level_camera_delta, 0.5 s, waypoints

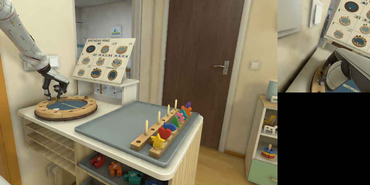R -492 264 915, -22 96 14, 51 -1 86, 18, tips 22 39 176, 22 95 178, 9 64 100, -14 59 88, -30 55 81. Base. Camera 326, 1 24 97, 100 -4 0

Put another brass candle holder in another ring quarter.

R530460490500500500501t499499500i500500499m500499504r500499504l500501504 B500500500
